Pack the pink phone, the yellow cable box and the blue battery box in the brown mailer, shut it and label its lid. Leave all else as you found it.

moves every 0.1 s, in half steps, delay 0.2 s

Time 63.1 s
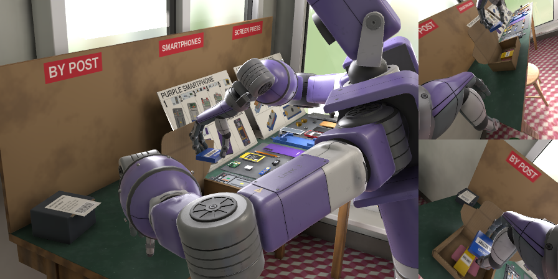C520 R503620545501600500410500543047t515515624i521577625m504577625r488572621e570589592 L471635473500600500519500402058t515490624i521417625m504417625r487416622e504580383

R495576506501516502500
R495548504501510502500
R498526501
hold
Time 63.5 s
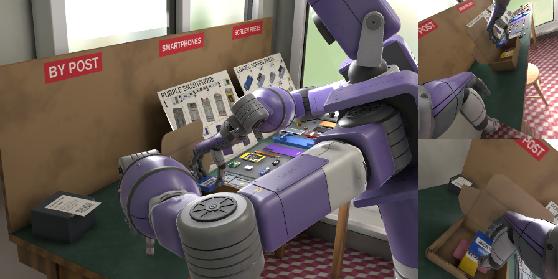C520 R502637546500600501416500554047t515515624i521577625m504577625r488572621e572597590 L471635473500600500519500402058t515490624i521417625m504417625r487416622e504580383

R500500500
hold
R500502500
R497512502498500501500
R494524505
R492540506
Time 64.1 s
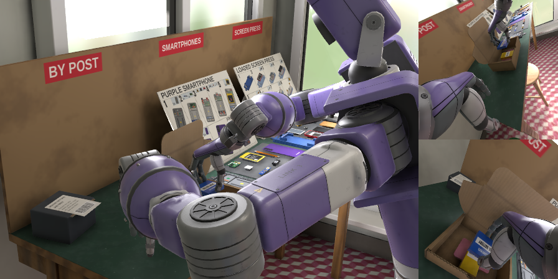C520 R501638546500600501416500554047t515515624i521577625m504577625r488572621e572598590 L471635473500600500519500402058t515490624i521417625m504417625r487416622e504580383

R491552505
R497552502
R500544500t500510499i499494499m500496499
R500532500500502500500t500503500i500498500m500499500r500499500
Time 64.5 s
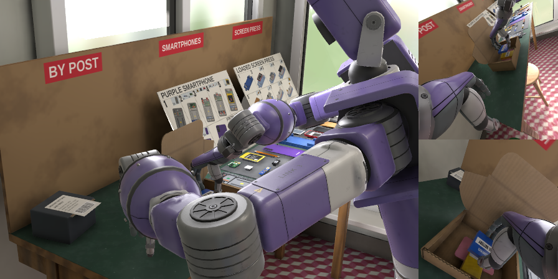C520 R500647547500600500416500554047t515515624i521577625m504577625r488572621e574601588 L471635473500600500519500402058t515490624i521417625m504417625r487416622e504580383

R500522500t500499500i500501500m500501500r500501500e502502499
R500510500t500499500i500502500m500502500r500502500
Rt500499500i500502500m500502500r500503500
Rt500498500i500503500m500503500r500504500
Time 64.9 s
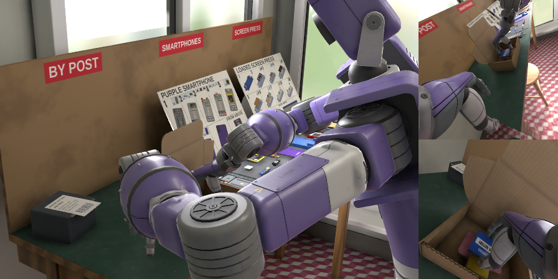C520 R500653547500600500416500555050t515513625i521578626m504577625r488572621e574602588 L471635473500600500519500402058t515490624i521417625m504417625r487416622e504580383

Rt500495500i500506500m500506500r500509501
Rt500496500i500505500r500512501
Rt500498500r500509500
Rr500504500
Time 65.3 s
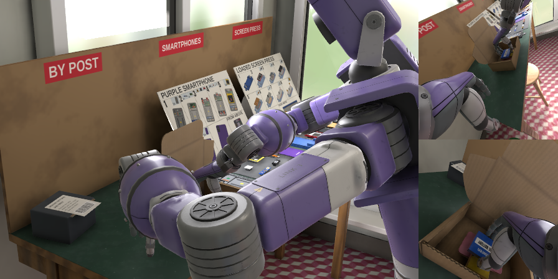C520 R500654547500600500416500555057t515510625i521582626m504582625r488578621e574603588 L471635474500600500519500402058t515490624i521417625m504417625r487416622e504580383

hold
R500498500
R500484500
R500464500
